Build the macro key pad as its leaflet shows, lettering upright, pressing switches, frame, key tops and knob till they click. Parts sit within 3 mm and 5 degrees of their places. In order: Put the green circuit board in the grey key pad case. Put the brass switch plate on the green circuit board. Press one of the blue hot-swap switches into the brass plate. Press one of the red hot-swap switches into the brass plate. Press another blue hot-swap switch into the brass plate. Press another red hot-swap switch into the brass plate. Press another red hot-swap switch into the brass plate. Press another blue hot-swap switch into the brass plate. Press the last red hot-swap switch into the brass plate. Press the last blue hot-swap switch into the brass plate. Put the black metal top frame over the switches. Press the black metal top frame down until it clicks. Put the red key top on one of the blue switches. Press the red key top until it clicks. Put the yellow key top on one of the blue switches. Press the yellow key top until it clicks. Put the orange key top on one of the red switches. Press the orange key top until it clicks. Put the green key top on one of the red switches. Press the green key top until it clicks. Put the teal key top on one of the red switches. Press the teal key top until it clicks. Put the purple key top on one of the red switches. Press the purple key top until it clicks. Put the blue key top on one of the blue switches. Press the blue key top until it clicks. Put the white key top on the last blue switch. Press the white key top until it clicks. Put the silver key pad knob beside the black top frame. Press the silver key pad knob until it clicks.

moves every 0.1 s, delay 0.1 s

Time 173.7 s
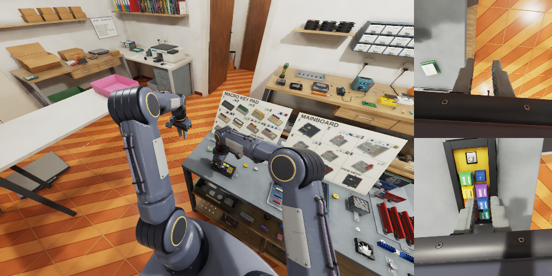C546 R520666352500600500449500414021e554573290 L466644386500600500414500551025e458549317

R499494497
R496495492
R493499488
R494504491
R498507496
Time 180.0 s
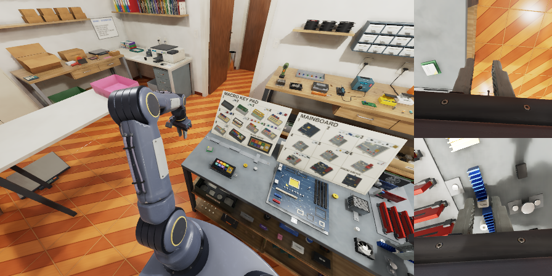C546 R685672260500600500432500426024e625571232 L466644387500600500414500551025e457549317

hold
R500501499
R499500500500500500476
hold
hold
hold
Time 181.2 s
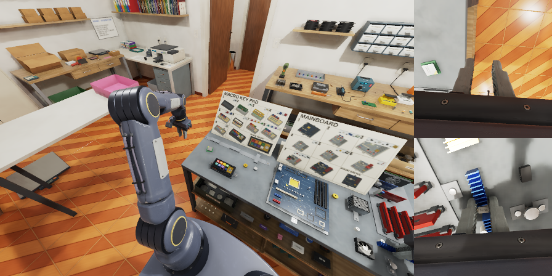C546 R685675260500600500432500426017e626572232 L466644387500600500414500551025e457549317

R498457500
R493451502
R484450509500502500500
R473457514500505500500
R460470522500510501500
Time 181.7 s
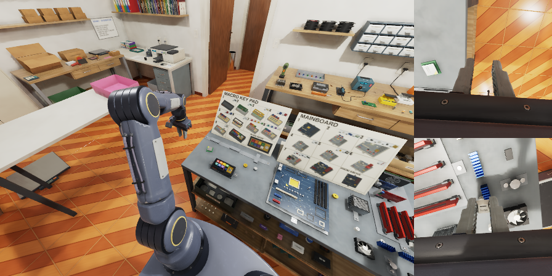C546 R680652263501600500431500428017e618561229 L466644387500600500414500551025e457549317

R449482527500514501500
R444491530500515500500
R443496531500515500500
R442499532500515501500
R443500531500514501500
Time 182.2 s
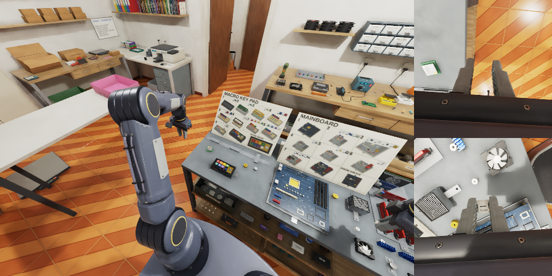C546 R653645278501600500415501448017e605549229 L466644387500600500414500551025e457549317

R444500530500514501500
R443499530500514500500
R443499531500514500500
R443500531500514501500
R444500530500514501500e484496520
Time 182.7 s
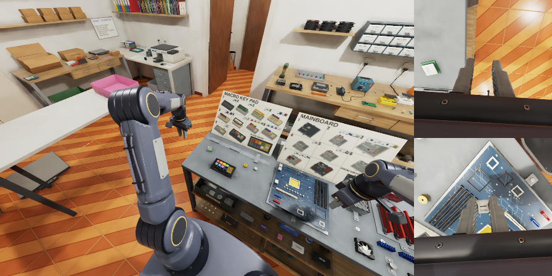C546 R622645295501600500404501471017e596544234 L466644387500600500414500551025e458549317

R444499530501514500500
R444499530501514500500
R443500531500515501500
R444500531500515501500
R444500530500514500500
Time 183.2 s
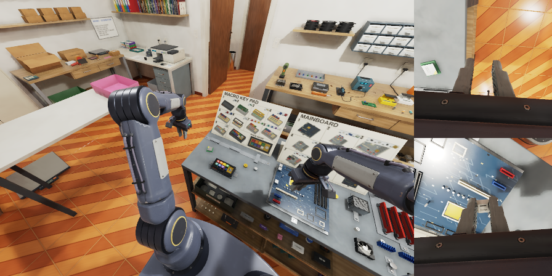C546 R592645312500600499400500498017e587543245 L466644387500600500414500551025e458549317

R443499530501514500500
R444499530501514501500
R444499530501514501500
R444499530500514500500
R444499530500514500500
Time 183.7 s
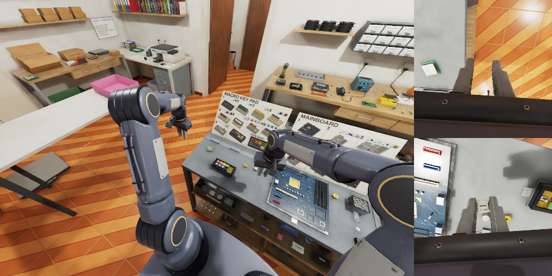C546 R562645328500600500403500524017e573546260 L466644387500600500414500551025e458549317

R444501531501514501500
R445506530501515501500
R448512528500515500500
R460525521501510500500
R472537514501506501500
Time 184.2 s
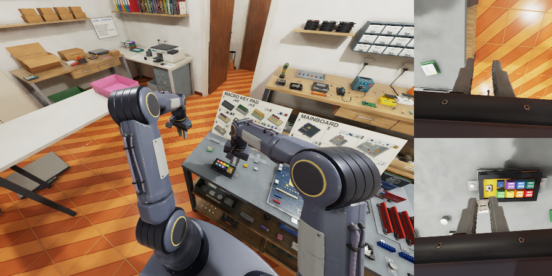C546 R533649344500600499413501549017e554555275 L466644386500600500414500551025e458549317

R487537507
R496530502
R500516499
R501505498
hold
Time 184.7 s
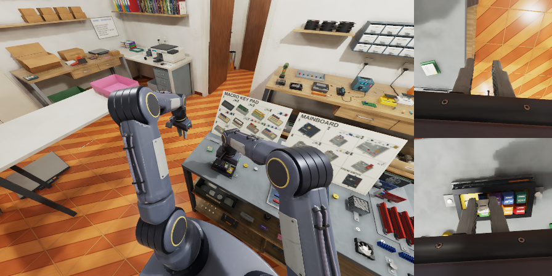C546 R527664347500600500414500551017e548564283 L466644386500600500414500551025e458549317

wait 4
R501499498
hold
R501499499
R501499499
hold
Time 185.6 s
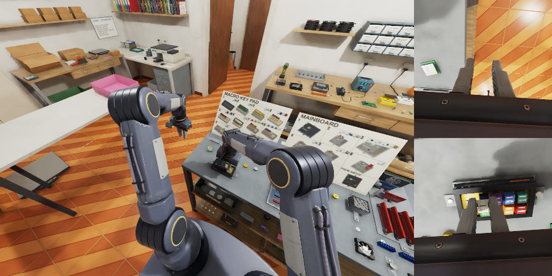C546 R528664347500600500414500551017e548564283 L466644386500600500414500551025e458549317

R500501498
R499505499
R498506499500500499510
R499503499500500499504
hold
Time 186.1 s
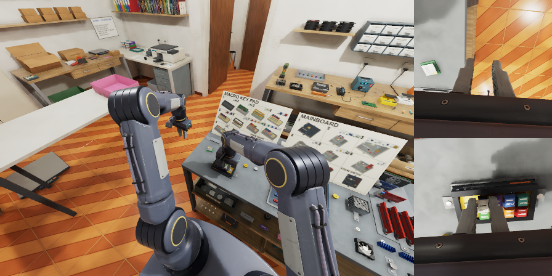C546 R527666347500600500414500551017e547565284 L466644386500600500414500551025e458549317

hold
hold
hold
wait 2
R501496499
R502494498
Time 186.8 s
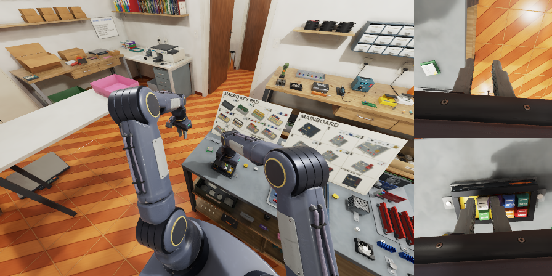C546 R527666347500600500414501551021e547565284 L466644386500600500414500551025e458549317

R507495496
R512499494
R510504495
R505508497
R501509498
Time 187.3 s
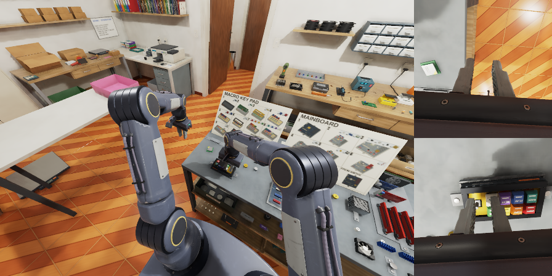C546 R531665346500600500414500551021e549564283 L466644386500600500414500551025e458549317

R501510498
R501511498
hold
hold
R501497498 L513500495500499500500
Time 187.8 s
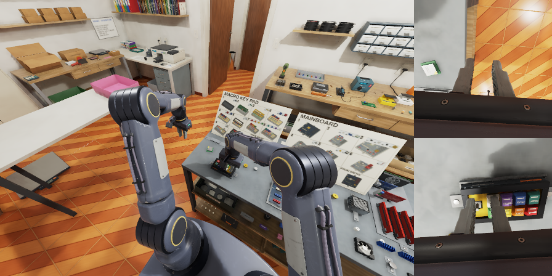C546 R531666347500600501414499551020e549564284 L466645387500600500414500551025e458550318

R503484497499500499540 L527500490500498500500
R510467494500500500540 L542500484500497500500
R519459487500500500540 L552500479500496500500
R534468479500500500540 L559501478500496500500
R546480474500500500540 L561502478500496500500
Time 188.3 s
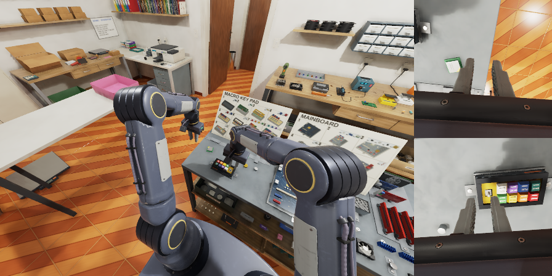C546 R536653343500600500414500551028e553558278 L486645380500600500411500546025e463548315

R552489471500500500535 L560502479500496500500
R552492470 L559502479500496500500
R554494469 L560503478500496500500
R554494469 L560502478500496500500
R553494469 L560502478500496499500e536505498
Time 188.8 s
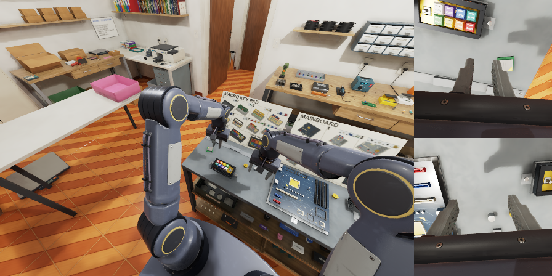C546 R564649328500600500414500551070e568547263 L518647369499600500408499539025e476548315

R553494470 L559502479500496499500e537506497
R554494469 L559503478500496500500e537509498
R553493470 L559503478500496500500
R551494471 L558504479500496499500
R548494472 L557507480500496499500
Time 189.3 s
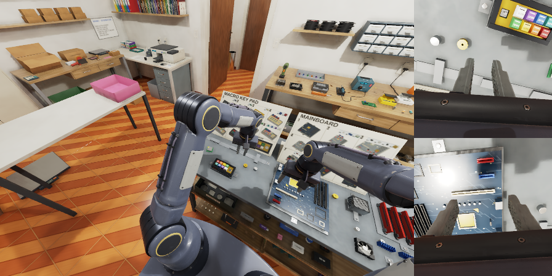C546 R593645312499600500414499551070e581543249 L549649358499600500405499532025e495552314

R538495478 L550519482500496499500
R526497485 L538530486500497500500
R512498493 L520532493
L507527497
L500514499
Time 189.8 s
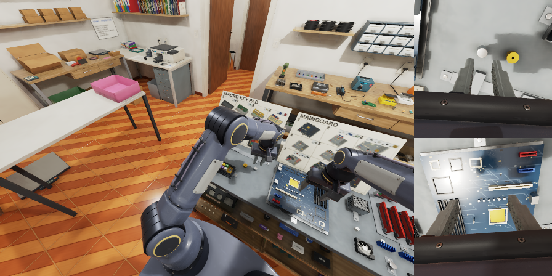C546 R608644304499600500414500551070e586542241 L570661352499600499404499527025e513562314

hold
L499500500
hold
hold
hold
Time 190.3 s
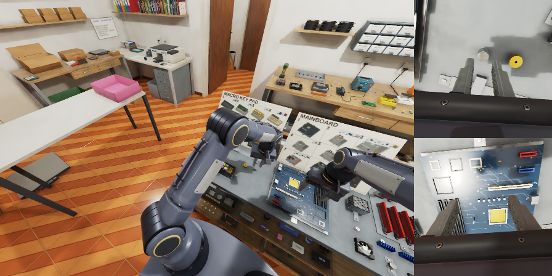C546 R608644304500600500414500551070e586542241 L570664352499600499404500528025e515564315

hold
R498500500 L498498499
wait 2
R498499499
hold
L499506500
L500517500
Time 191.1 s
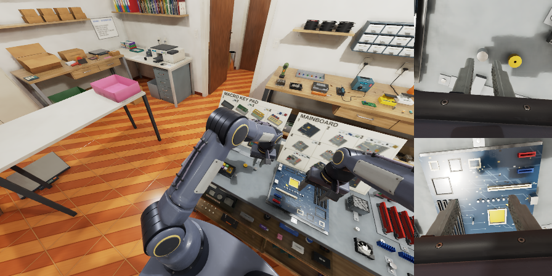C546 R607644304500600500414500551070e586542242 L570664352499600499404500528025e514563315

L500523499
L500521499501500499500
L499514499
hold
hold
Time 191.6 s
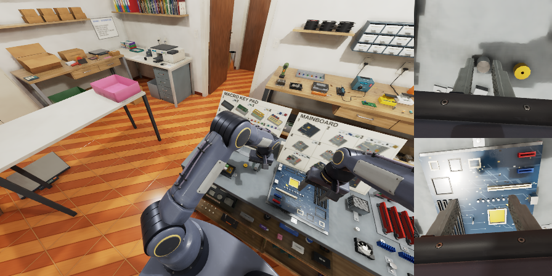C546 R607644304500600500414500551070e586542242 L570673352500600500404500528025e517568317

hold
L499499500500500500475
hold
hold
hold
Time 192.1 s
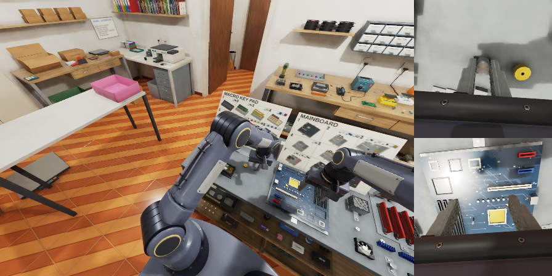C546 R607644304500600500414500551070e586542242 L570674352500600500404500528018e517568317

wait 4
L498485499
L496471499500498500500
L488463498500491500500
L478467497500482500500
L468476496500469500500
